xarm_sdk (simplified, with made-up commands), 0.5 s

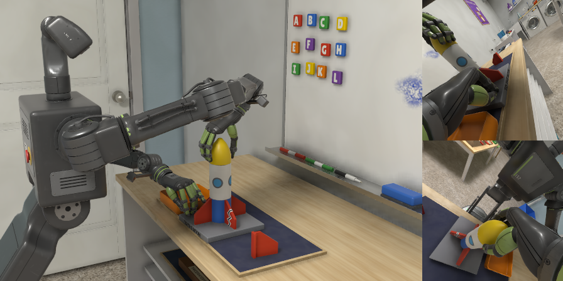R 459 -67 230, -1 1 -100, -100 -1 1, 57, tips 15 14 124, 21 86 125, 3 86 125, -12 79 122, -27 89 109. L 376 5 41, 19 -48 -86, -29 81 -51, 0, tips 15 -47 122, 22 -53 126, 4 -50 126, -12 -47 122, -28 -90 109. Base. Camera -184 -1321 643, 42 87 -25, 90 -44 -1
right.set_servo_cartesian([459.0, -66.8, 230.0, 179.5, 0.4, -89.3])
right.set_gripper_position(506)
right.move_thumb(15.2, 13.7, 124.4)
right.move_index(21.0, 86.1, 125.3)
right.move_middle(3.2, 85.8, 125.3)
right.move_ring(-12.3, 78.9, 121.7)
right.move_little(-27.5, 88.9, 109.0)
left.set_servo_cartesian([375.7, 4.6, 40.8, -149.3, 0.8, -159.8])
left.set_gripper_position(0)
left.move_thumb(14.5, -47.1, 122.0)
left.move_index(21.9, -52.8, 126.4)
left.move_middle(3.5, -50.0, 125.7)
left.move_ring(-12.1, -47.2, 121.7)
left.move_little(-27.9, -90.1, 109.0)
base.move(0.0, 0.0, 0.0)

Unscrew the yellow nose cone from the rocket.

right.set_servo_cartesian([460.0, -64.3, 231.6, 180.0, 0.4, -27.4])
right.set_gripper_position(377)
right.move_thumb(16.4, 34.7, 120.5)
right.move_index(21.0, 70.1, 124.3)
right.move_middle(3.7, 76.0, 124.4)
right.move_ring(-12.3, 75.9, 120.7)
right.move_little(-27.4, 85.9, 109.1)
left.set_servo_cartesian([375.4, 6.6, 31.9, -150.3, 0.6, -159.8])
left.move_thumb(15.8, -46.8, 122.4)
left.move_index(20.4, -43.2, 123.2)
left.move_middle(3.9, -47.5, 124.8)
left.move_ring(-12.1, -47.1, 121.7)
left.move_little(-27.7, -90.2, 109.0)
base.move(0.0, -0.1, 0.0)
